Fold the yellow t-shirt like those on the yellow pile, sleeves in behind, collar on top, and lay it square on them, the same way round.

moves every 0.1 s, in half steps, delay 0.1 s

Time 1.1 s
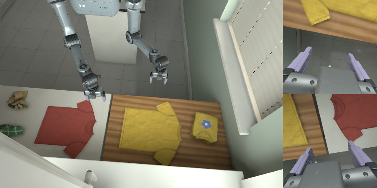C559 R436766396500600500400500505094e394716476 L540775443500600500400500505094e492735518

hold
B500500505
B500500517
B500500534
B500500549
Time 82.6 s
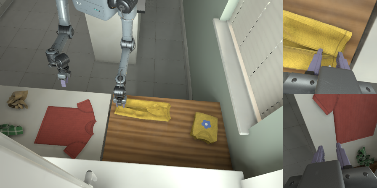C559 R374775431483597483497482402034e368732520 L471824417500600500400500507039e482736501

hold
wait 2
L502502501
L502504501
L502506501
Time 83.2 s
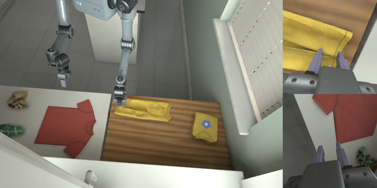C559 R374775431483597483497482402034e368732520 L472824417500600500400500507039e482736501

L502506501
L500506500
L500506500
L500506500
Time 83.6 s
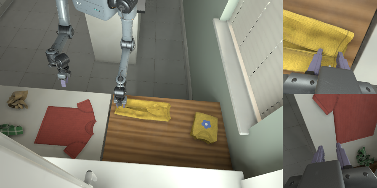C559 R374775431483597483497482402034e368732520 L472826417500600500400500507039e482736500

L500506500
L500506500
L500506500
L500504500
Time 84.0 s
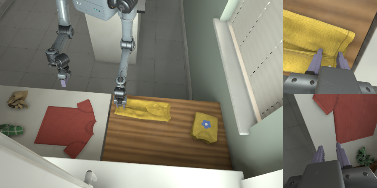C559 R374775431483597483497482402034e368732520 L472827417500600500400500507039e482737500

L500504500
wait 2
L500504500
hold
L500504500
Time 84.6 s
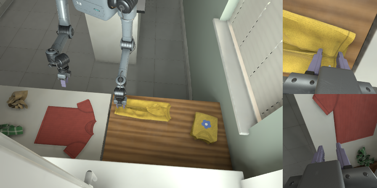C559 R374775431483597483497482402034e368732520 L472828417500600500400500507039e482737499

hold
L502504501500500500492
L503506503
L506504502501500498490
L509504502
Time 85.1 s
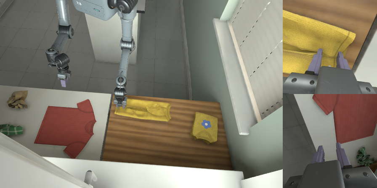C559 R374775431483597483497482402034e368732520 L472828417499600500400499507039e482737499

L512506502
L512506502500500500490
L512506502500500500490
L510504503500500500490
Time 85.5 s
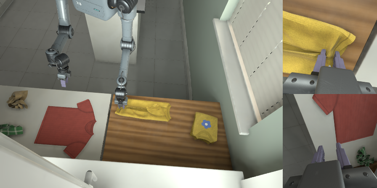C559 R374775431483597483497482402034e368732520 L474828417500600500400500507020e482737499

L510504503501500498490
L510506503501500498494
L512506502501500498495
hold
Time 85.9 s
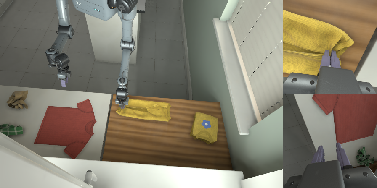C559 R374775431483597483497482402034e368732520 L475828416500600500400500507005e482737499

L507506504
hold
hold
L503506505500498500500
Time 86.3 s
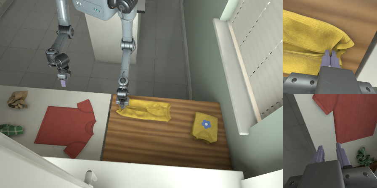C559 R374775431483597483497482402034e368732520 L476828416500600500400500507005e482737499

hold
hold
L505500504
L505492504
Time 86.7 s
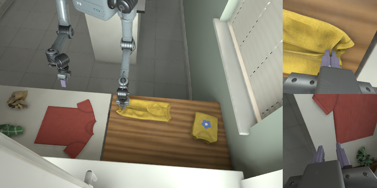C559 R374775431483597483497482402034e368732520 L476828416499600500400499507005e482737499

L507482504
L509472502500500497500
L511466499
L513466497
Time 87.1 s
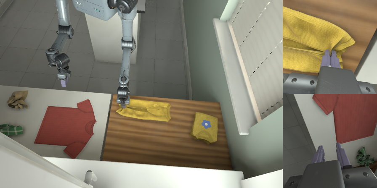C559 R374775431483597483497482402034e368732520 L478824417500600500400500507005e483736501

L516466500
L520466501
L524466499
L527464496
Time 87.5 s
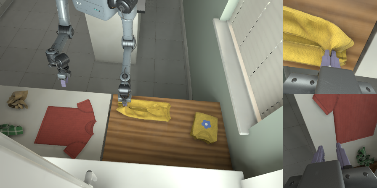C559 R374775431483597483497482402034e368732520 L481816417501600500400501507005e484736504

L529464496
L533466498
L527474499
L520482498
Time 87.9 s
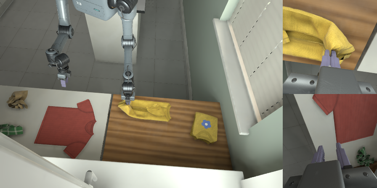C559 R374775431483597483497482402034e368732520 L488809416501600500400501507005e483736505

L510490498
hold
hold
hold
hold
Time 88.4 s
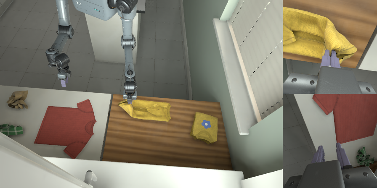C559 R374775431483597483497482402034e368732520 L490806416501600500400501507005e482736505

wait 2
L506496499
L511490499
L517484498500500503500
L523478498
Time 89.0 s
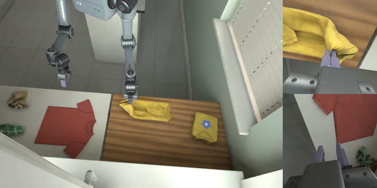C559 R374775431483597483497482402034e368732520 L492805416501600500400501507005e482736505

L529474496
L537474496500500503500
L541474495
L541476495500500503500
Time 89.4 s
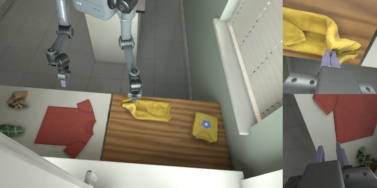C559 R374775431483597483497482402034e368732520 L499799415498600500400498507005e479736503

L544484497500500503500
L545492496500500503500
L548496495501500506500
L551500495501500508500
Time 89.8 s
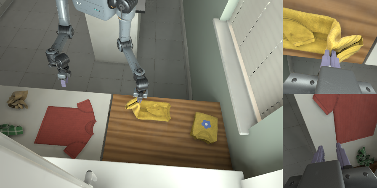C559 R374775431483597483497482402034e368732520 L509796414496600501400495507005e476736498

L549502494500500510500
L551504495501500508500
L552504496501500508500
L552504496501500508500
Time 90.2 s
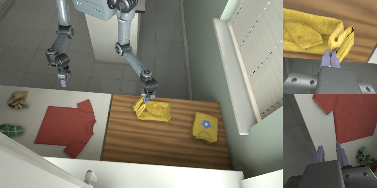C559 R374775431483597483497482402034e368732520 L520797413488599501401488507005e475736488

L548506495500500510500
L548508495500500510500
L548514495501500508500
L548518495502500507500
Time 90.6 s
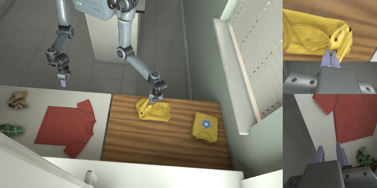C559 R374775431483597483497482402034e368732520 L530798412480598501402480507005e479735478

L547524497501500508500
L545528496501500508500
L542530496501500508500
L539528496499500507500
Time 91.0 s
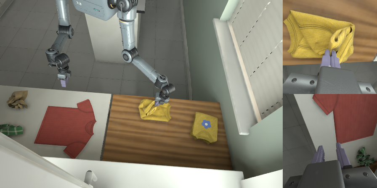C559 R374775431483597483497482402034e368732520 L540804411474596502404474507005e488734471

L534528497501498506500
L531528497499500504500
L531528497499500504500
L530528498
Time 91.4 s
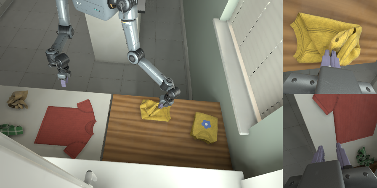C559 R374775431483597483497482402034e368732520 L548811410469595501405469507005e498731466

L525526498500500503500
L521526499500500503500
L518524497
L514520499500500500500
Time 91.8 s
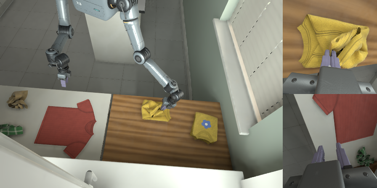C559 R374775431483597483497482402034e368732520 L553817410467594502406467506005e508727462

L508514499500500503500
L506510499
hold
hold
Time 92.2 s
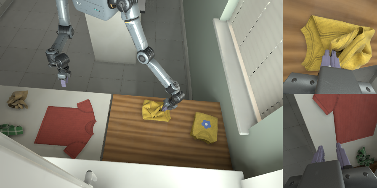C559 R374775431483597483497482402034e368732520 L555819410466594502406466506005e514723460

L499500502
hold
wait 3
L502502501
L503504500500500497500
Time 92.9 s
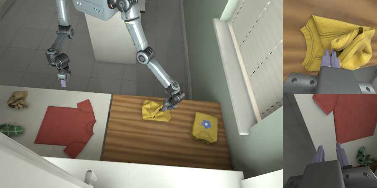C559 R374775431483597483497482402034e368732520 L555819410466594502406466506005e514723460

L504506498
L503508500500500497497
L506506499499500494500
L506506499499500494506
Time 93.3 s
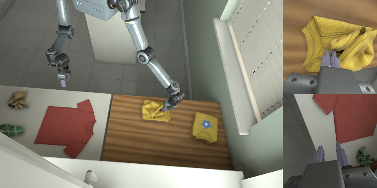C559 R374775431483597483497482402034e368732520 L556821410467594502406467507005e515723460

L506504499499500494500
L508500499499500492515
L507500501499500492500
L506500499499500494514
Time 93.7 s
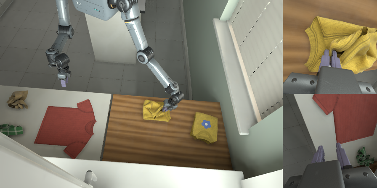C559 R374775431483597483497482402034e368732520 L557821410472596501404472507015e514724461

L510500498501500493500
L511500499499500492503
L513500500499500492500
L514500501500500490500
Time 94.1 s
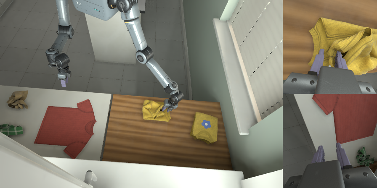C559 R374775431483597483497482402034e368732520 L559821409478598501403478507032e512725463

L523496498500500487500
L523496498499500486500
L521496499497500487500
L516494500499500489500
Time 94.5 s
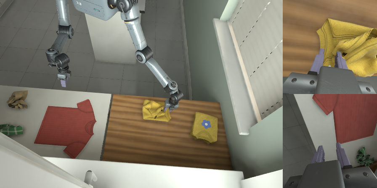C559 R374775431483597483497482402034e368732520 L563821409487599501401487507032e512726465

L510488498500500490500
L504480498501500493500
L501470498499500494500
L503460497
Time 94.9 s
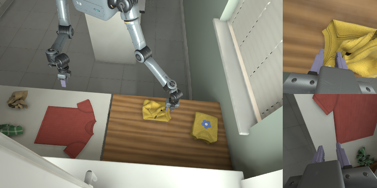C559 R374775431483597483497482402034e368732520 L566818409494600500400494507032e510728468

L502452494501500496500
L502446494499500494500
L501450496499500494500
L500456497
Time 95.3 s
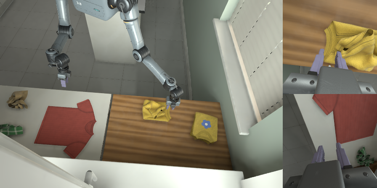C559 R374775431483597483497482402034e368732520 L566808408498600500400498507032e506730471

L501464496500500497500
L501474496
L498486499
hold
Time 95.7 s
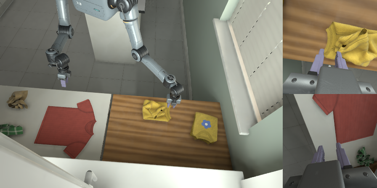C559 R374775431483597483497482402034e368732520 L566800407500600500400500507032e504731472

hold
hold
L493502496500496500500
L484502492500492500503
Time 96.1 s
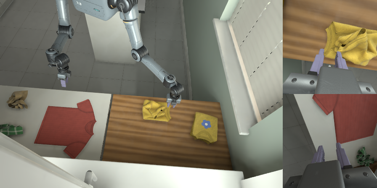C559 R374775431483597483497482402034e368732520 L566799407500600500400500506032e504731472

L473502488500486500500
L465504486500482500505
L460506483500478500500
L457508480500476500503
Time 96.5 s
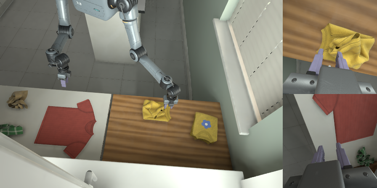C559 R374775431483597483497482402034e368732520 L559800404500600500400500495037e501732473

L456510482500474500500
L459512484500472500500
L463514485500472500500
L466514485500474500504
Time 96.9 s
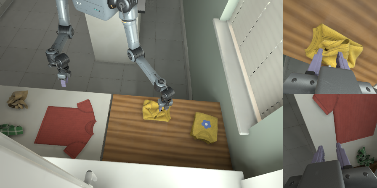C559 R374775431483597483497482402034e368732520 L550802401500600500403500475039e497733473

L469516487500474500500
L473518488500474500500
L475518490500474500500
L478516489500474500503
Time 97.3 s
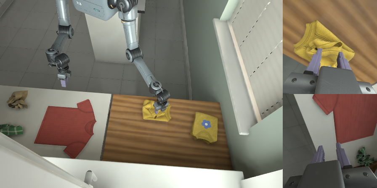C559 R374775431483597483497482402034e368732520 L544806398500600500410500456043e494733472

L481518492500476500500
L484520494500478500500
L488524495500480500500
L491526495500484500500
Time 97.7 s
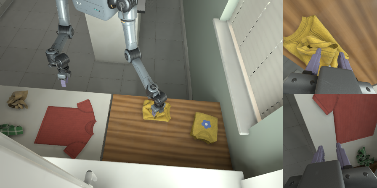C559 R374775431483597483497482402034e368732520 L540810396500600500420500440046e492733470

L493528496500486500500
L496528499500490500500
L498528499
L500528500500498500500
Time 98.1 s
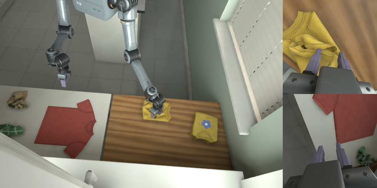C559 R374775431483597483497482402034e368732520 L538816396500600500426500433046e491732467

L500526500
L500522500
L500516500
L500510500
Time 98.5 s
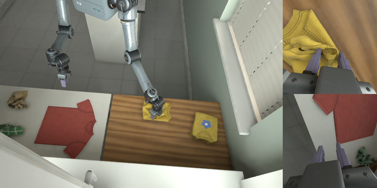C559 R374775431483597483497482402034e368732520 L538821396500600500426500433046e492731464

L500506500
hold
hold
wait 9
L500502500499500502497
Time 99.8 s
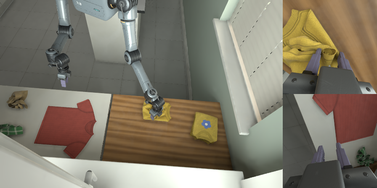C559 R374775431483597483497482402034e368732520 L538823395500600500426500433046e493731464

L500504500499500502492
L500504500
L500502500500502500481
L502502501
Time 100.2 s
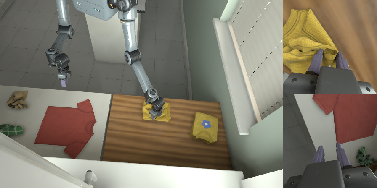C559 R374775431483597483497482402034e368732520 L538823396500600500426500433038e493731463

L503502503500500500490
L503500503
L505500504500500500492
L505500504
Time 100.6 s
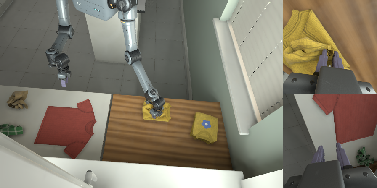C559 R374775431483597483497482402034e368732520 L539824396500600500426500433010e493731463

L505500504500500500495
L503500503
hold
L502500501
hold
